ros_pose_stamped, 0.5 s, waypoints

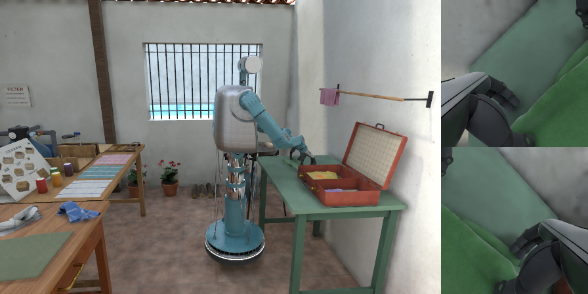R 515 -37 27, -8 -1 -100, 99 6 -8, 51, tips 15 14 125, 21 80 126, 4 79 125. L 502 155 26, -8 0 -100, -99 -7 8, 50, tips 15 -14 124, 21 -80 125, 4 -79 125. Base. Camera -273 -1755 682, 9 96 -27, 100 -9 0
right_pose: {position: {x: 0.5154, y: -0.0372, z: 0.0268}, orientation: {x: -0.683, y: -0.729, z: 0.032, w: 0.028}}
right_gripper: {position: 0.0506}
right_thumb: {thumb_x: 0.0150, thumb_y: 0.0138, thumb_z: 0.1247}
right_index: {index_x: 0.0214, index_y: 0.0796, index_z: 0.1255}
right_middle: {middle_x: 0.0042, middle_y: 0.0792, middle_z: 0.1255}
left_pose: {position: {x: 0.5020, y: 0.1552, z: 0.0261}, orientation: {x: 0.731, y: -0.681, z: -0.030, w: 0.030}}
left_gripper: {position: 0.0501}
left_thumb: {thumb_x: 0.0147, thumb_y: -0.0143, thumb_z: 0.1242}
left_index: {index_x: 0.0214, index_y: -0.0797, index_z: 0.1252}
left_middle: {middle_x: 0.0042, middle_y: -0.0792, middle_z: 0.1252}
base: {forward: 0.0000, left: 0.0000, turn_left: 0.000}

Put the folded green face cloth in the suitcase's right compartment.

right_pose: {position: {x: 0.5132, y: -0.0370, z: 0.0670}, orientation: {x: -0.657, y: -0.754, z: -0.001, w: 0.000}}
right_gripper: {position: 0.0505}
right_thumb: {thumb_x: 0.0150, thumb_y: 0.0131, thumb_z: 0.1248}
right_index: {index_x: 0.0213, index_y: 0.0803, index_z: 0.1254}
right_middle: {middle_x: 0.0041, middle_y: 0.0790, middle_z: 0.1255}
left_pose: {position: {x: 0.5044, y: 0.1548, z: 0.0662}, orientation: {x: 0.699, y: -0.715, z: 0.001, w: -0.001}}
left_thumb: {thumb_x: 0.0148, thumb_y: -0.0139, thumb_z: 0.1242}
left_index: {index_x: 0.0211, index_y: -0.0795, index_z: 0.1250}
left_middle: {middle_x: 0.0042, middle_y: -0.0790, middle_z: 0.1251}
base: {forward: 0.0000, left: -0.0001, turn_left: 0.000}
